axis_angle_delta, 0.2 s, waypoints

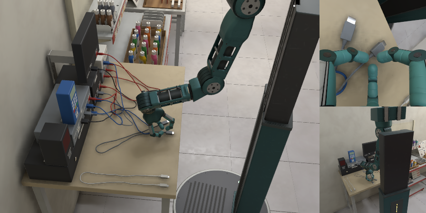R 318 61 18, -45 -7 -89, -58 78 23, 17, tips 0 -17 136, 15 9 137, -14 8 137. Base. Camera 69 1140 1220, 18 -70 -69, -97 -26 1

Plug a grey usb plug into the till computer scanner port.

position: -0.1 -0.1 -1.2; rotation: 0.00 0.00 1.00 3.0; thumb: 0.0 0.1 0.0; index: 0.0 0.0 0.0; middle: -0.1 0.0 0.0
base: 0.0 0.0 0.0
